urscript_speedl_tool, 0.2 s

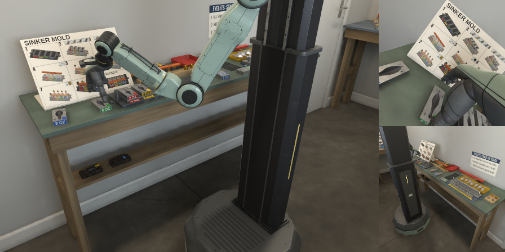R -383 494 1158, -1 100 1, -60 -2 80, 115, tips 19 -13 147, 30 124 150, 8 126 150, -13 48 80. Base. Camera 1420, 0 49 87, 100 1 0

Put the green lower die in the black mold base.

speedl(in_tool([-0.015, 0.002, 0.096, 0.00, 0.00, -0.04]), a=5)
rq_move(0)
set_thumb([0.000, 0.000, 0.000])
set_index([0.000, 0.000, 0.000])
set_middle([0.000, 0.000, 0.000])
set_ring([0.000, 0.000, 0.000])
set_base([0.000, 0.000, 0.00])
